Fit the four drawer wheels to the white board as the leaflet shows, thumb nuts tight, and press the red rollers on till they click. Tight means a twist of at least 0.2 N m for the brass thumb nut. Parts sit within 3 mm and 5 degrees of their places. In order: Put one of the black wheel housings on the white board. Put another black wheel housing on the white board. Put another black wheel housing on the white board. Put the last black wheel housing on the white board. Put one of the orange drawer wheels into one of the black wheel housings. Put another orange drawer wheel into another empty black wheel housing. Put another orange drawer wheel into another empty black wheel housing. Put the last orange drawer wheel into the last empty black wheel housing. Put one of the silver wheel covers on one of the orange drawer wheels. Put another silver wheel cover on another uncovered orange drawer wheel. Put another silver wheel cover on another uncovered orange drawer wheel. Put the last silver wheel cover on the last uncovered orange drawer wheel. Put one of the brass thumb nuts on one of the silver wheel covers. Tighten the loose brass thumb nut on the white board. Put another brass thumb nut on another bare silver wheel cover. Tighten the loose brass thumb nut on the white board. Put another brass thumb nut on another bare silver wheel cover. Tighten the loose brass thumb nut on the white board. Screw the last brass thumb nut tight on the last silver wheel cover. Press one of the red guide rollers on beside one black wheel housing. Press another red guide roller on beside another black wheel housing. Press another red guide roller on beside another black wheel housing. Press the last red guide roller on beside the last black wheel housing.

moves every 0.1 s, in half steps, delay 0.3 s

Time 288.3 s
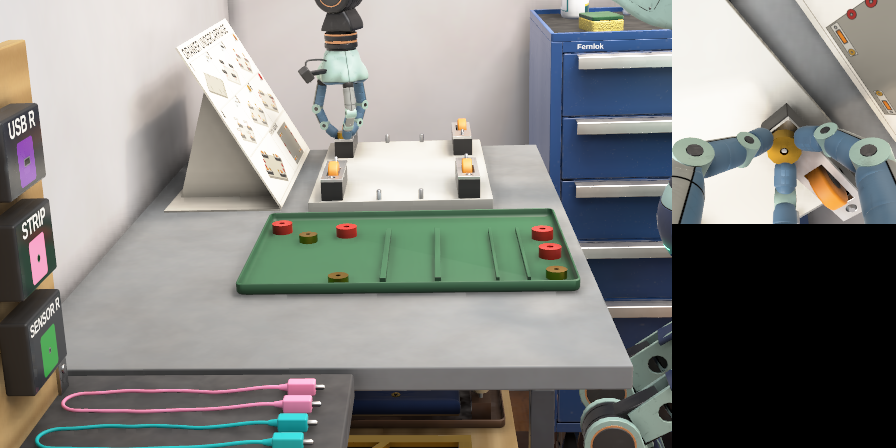C517 R500606751501600500480500598020t500482645i517508646m485510645e573512717

R498498498500538500500i475492486m516482487
R498498498500526500500
R500498498500520502500i475494487m515478487
R502498498500518502500
R502498498500518500500i475497487m515476486
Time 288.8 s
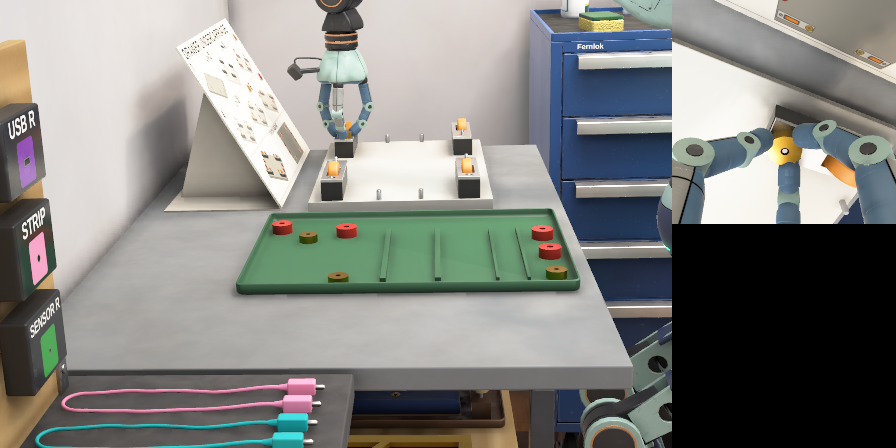C517 R500606751500600500524500597021t500482645i518506645m487513645e573512717

R500498498500518500500
R502498498500516500500i474499487m514475486
R502498498500516500500
R500498498500518500500i474500487m513474486
R500498498500520500500
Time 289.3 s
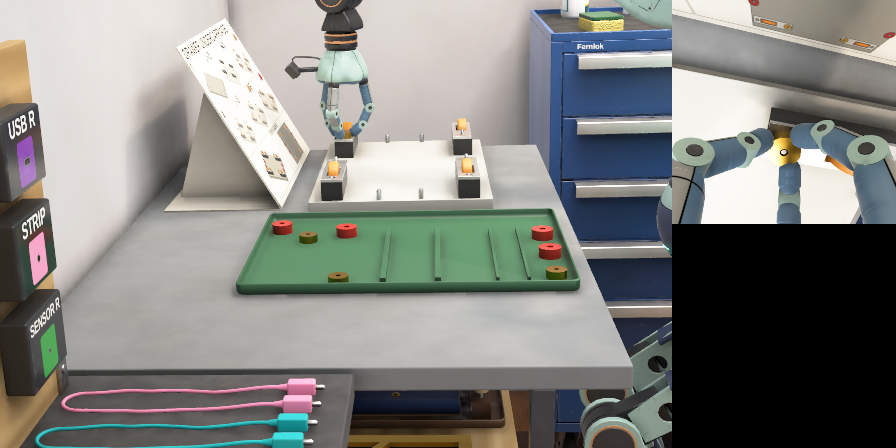C517 R500606751500600500540500592020t500482645i517505645m487513645e573512717

R500498498500518500500i474497486m518481486
R500498498498518500500
R500500500500498500500i476493486m519483486
Rt500514493i475491486m521493489
Ri476487485m516506496
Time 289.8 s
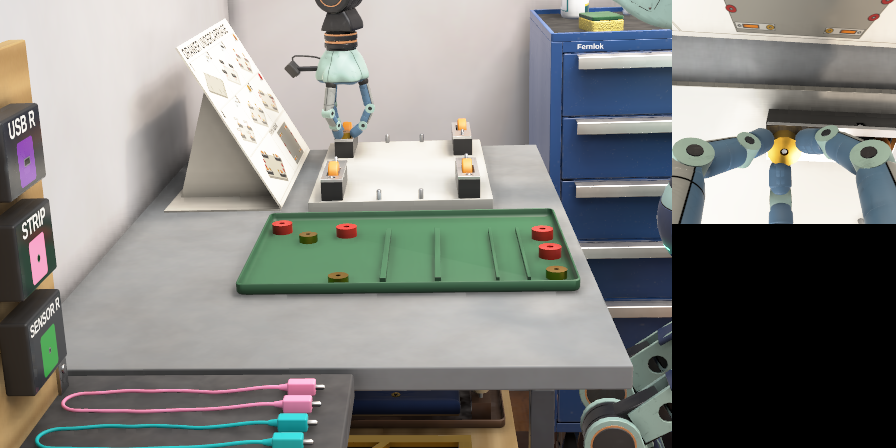C517 R500606751500600500554500584020t500482645i515510646m482507646e573512717

Rt500512494i479483486m515507496
Ri480483486m516507495
R504502502500498500500i480482486
R504502502500490500500
R504502502502482498500i480482486m517507495
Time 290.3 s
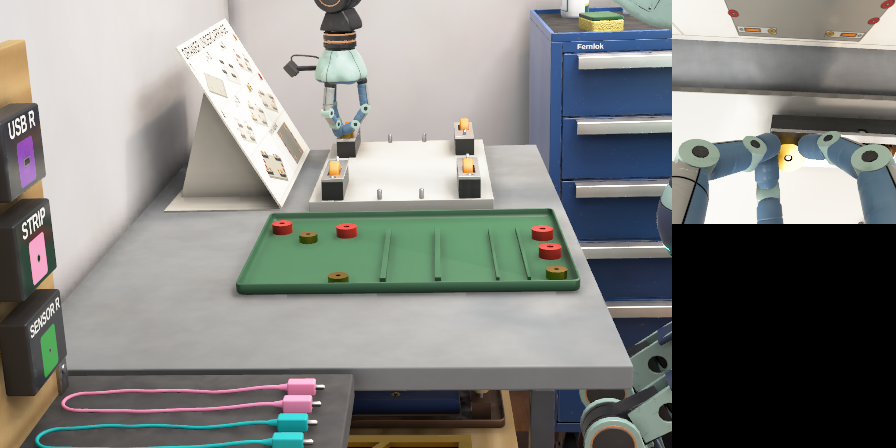C517 R499606751500600500553500585014t500488643i512514645m489491638e573512717

R504502504502482498500i481481486
R504502504500488500500t500508496i484487490m512502496
R504502504500494500500t500503499i495494497m504501499
Rt500499500i501500500m499501500
R504502502t500497499i504501500m497503500
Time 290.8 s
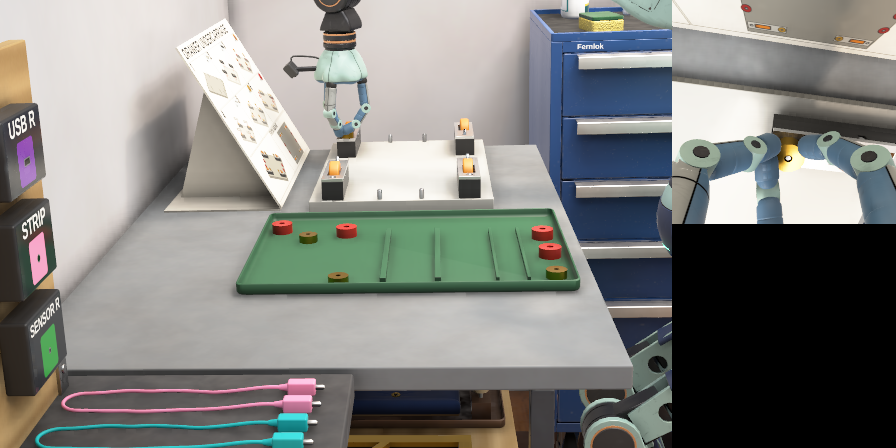C517 R499606751500600500544500590014t500488643i512515645m490491638e573512717

Rt500497499i504502500m496504500
Rm497503501
R500500502500498500500t500499500
Rm498503502
R500496498500498500500
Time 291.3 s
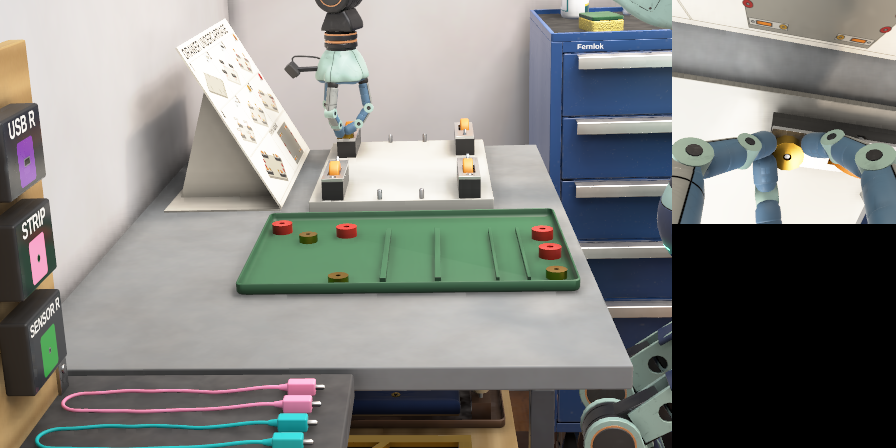C517 R500606751500600500543500590020t500484643i515516646m487491638e573512717

R499474486500488500500m498504502
R496452466500472500500t500497501i502499500m495508503
R494460438500450500500t500494502i504498500m495512505
R491486414500430500500t500493503i505497501m495513506
R489500397500416498500t500494503i504497501m496511505
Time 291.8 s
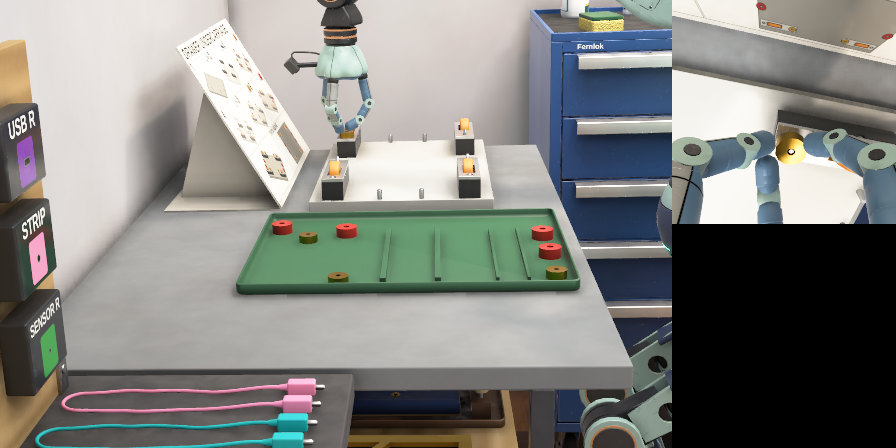C517 R499602749500600500537500593021t500484643i516517646m485494639e574511717

R488500387500408498500m498507503
R488500385500404500500m498505501
R488500385500402500500t500499500
R488500385500404500500
R488502383500404500500
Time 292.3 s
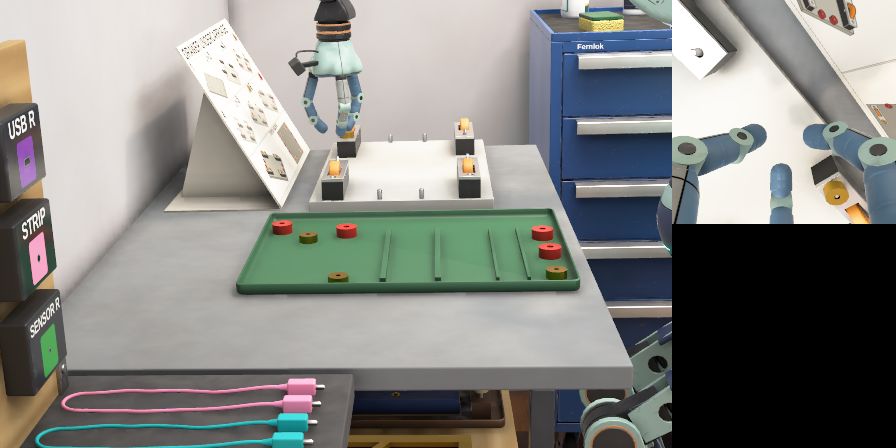C517 R497599723500600500465500594032t500476647i521513647m479510646e575504705

R488500385500404498500
R488500385500404498500
R488502385500404500500
R488500385498404500500
R488500389498406500500
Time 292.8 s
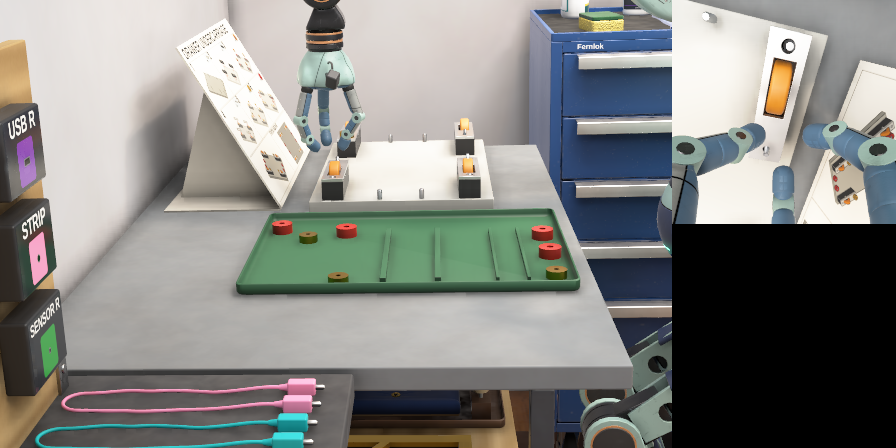C517 R493599692500600501404500529034t500475647i521513647m478512646e574503692

R488500391500410500500
R490500409500426500500
R493500432500444500500
R496500462500468500500
R498500484500486500500
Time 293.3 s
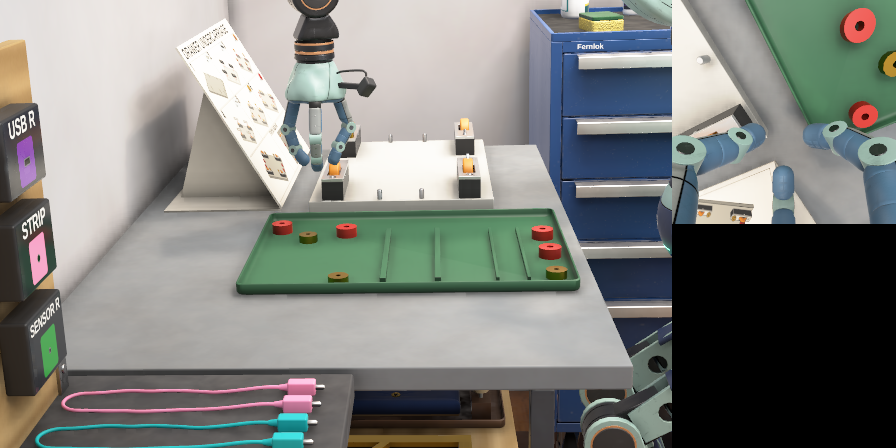C517 R490599661500600501416500446034t500475647i521513647m478512646e571507679

hold
hold
hold
R500500500
hold
R500502500
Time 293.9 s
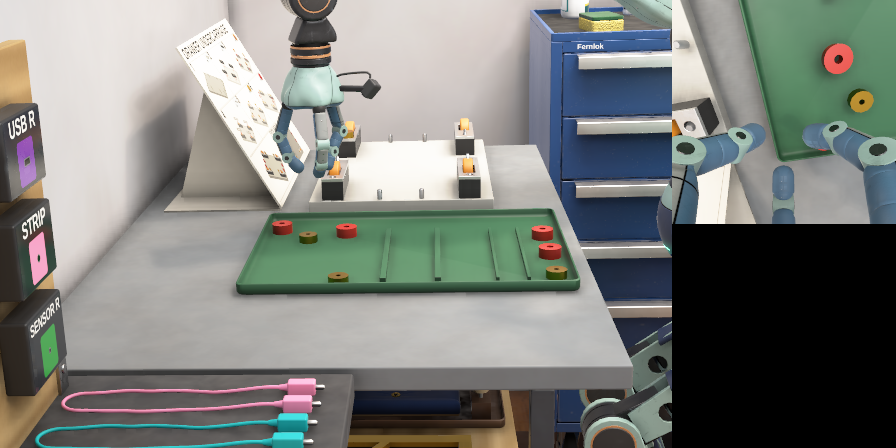C517 R489599654500600501429501429034t500475647i521513647m478512646e570510674

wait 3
B500502500
B499508500
B498516500
B498523500
B498528500
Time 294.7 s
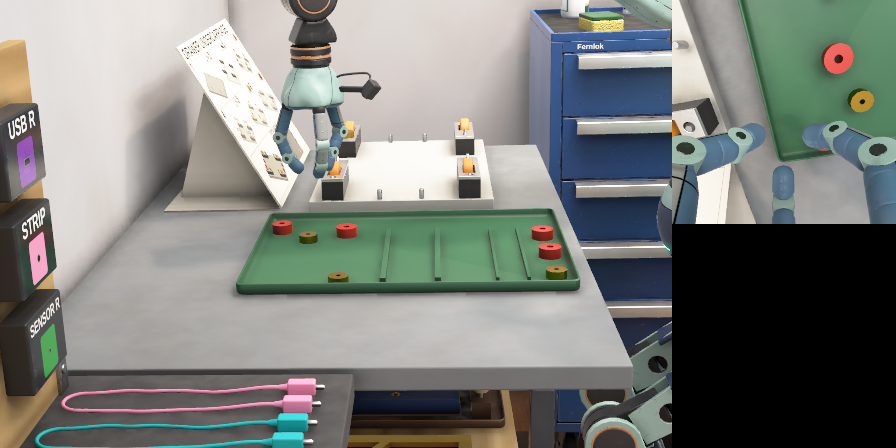C517 R489599654500600500429500429034t500475647i521513647m478512646e570510674

B497530500
B497530500
B498527500
B498521500
B499513500
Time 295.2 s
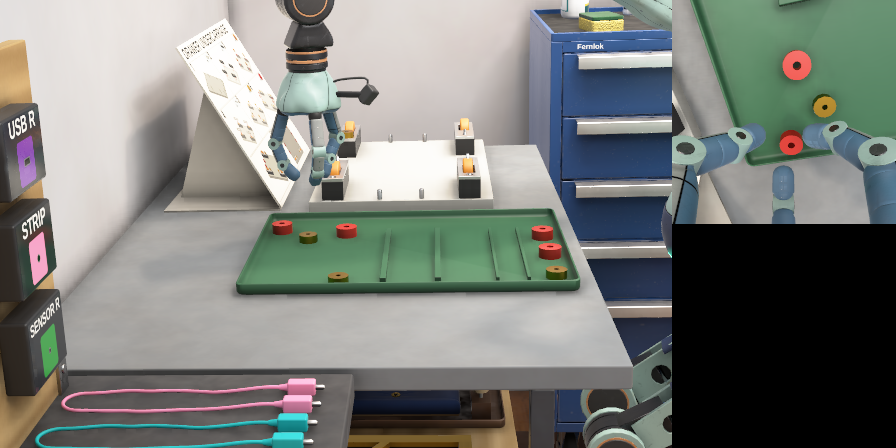C517 R488599642500600500429500429034t500475647i521513647m478512646e569510661

B499506500
hold
hold
hold
hold
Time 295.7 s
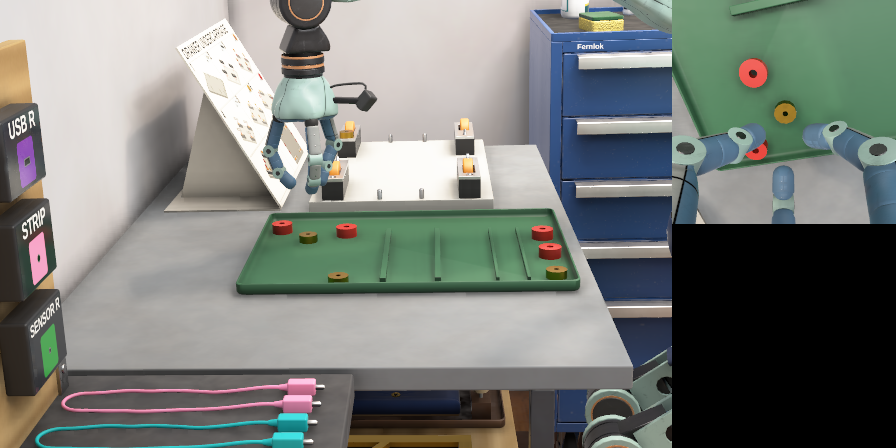C517 R487599632500600501429501429034t500475647i521513647m478512646e568510651

hold
R500506500
R500512500
R498520498
R496524498
R496526498498500500500
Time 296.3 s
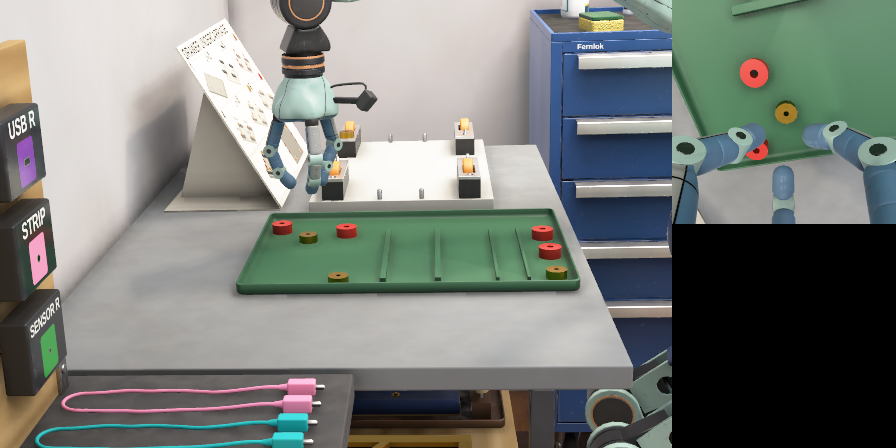C517 R487600632500600501429500429034t500475647i521513647m478512646e568511652

R498528500
R500528500
R500526500
R500526500
R500528500
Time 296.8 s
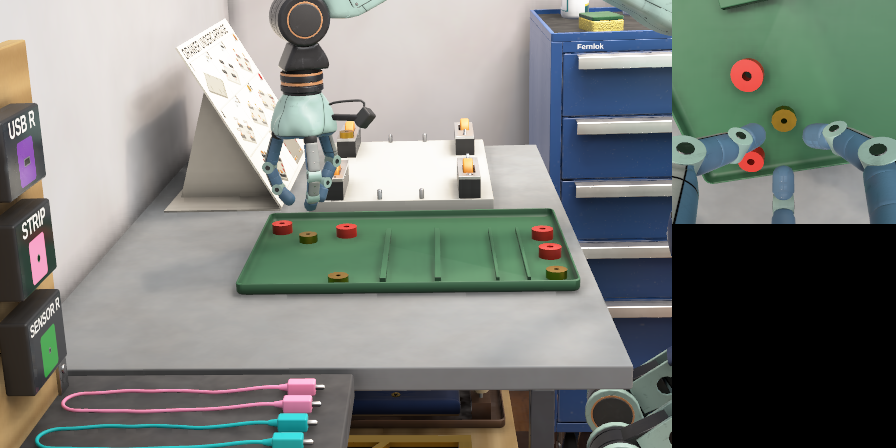C517 R486606632500600500429500429034t500475647i521513647m478512646e566514651

R500526500
R500526500
R500526500
R500524500
R500516500
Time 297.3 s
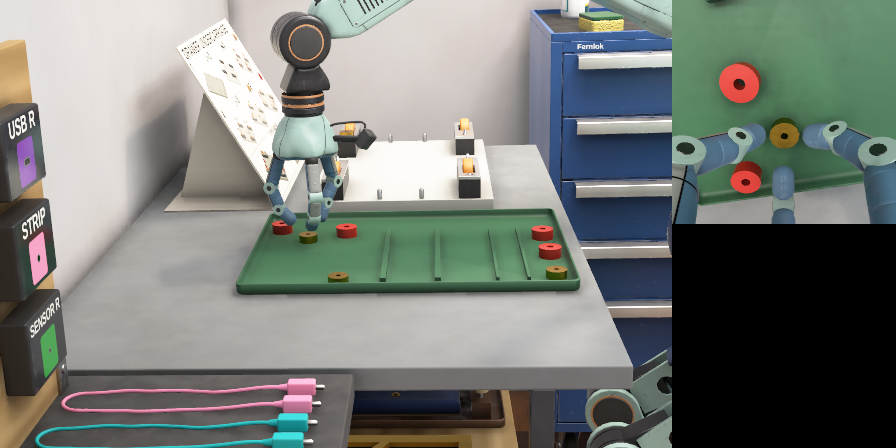C517 R486613632500600500429500429034t500475647i521513647m478512646e564516651

R500506500
R500502500
Rt500505500i496497500m504498500
hold
Rt500505500i496497500
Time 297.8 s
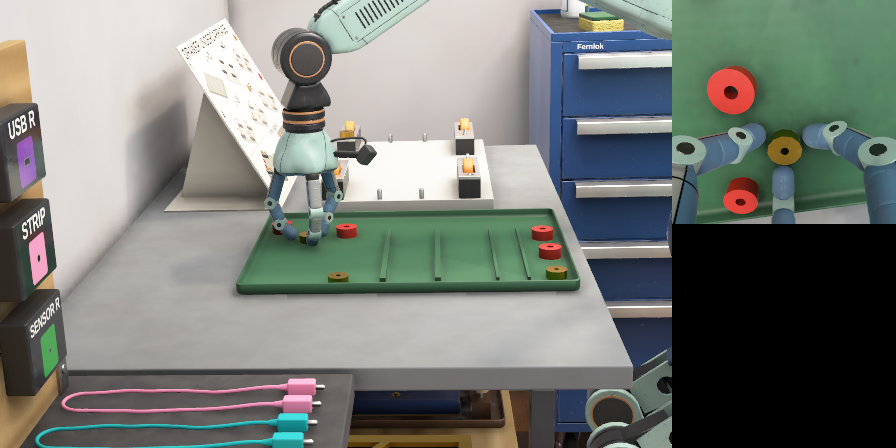C517 R487618632500600500429500429034t500475647i521513647m478512646e563519651

Rt500504500i496497500m504498500
Rm504498500
Rt500503498i495497497m504498498
Rt500507496i490494494m509495495
Rt500511495i486492492m513493493
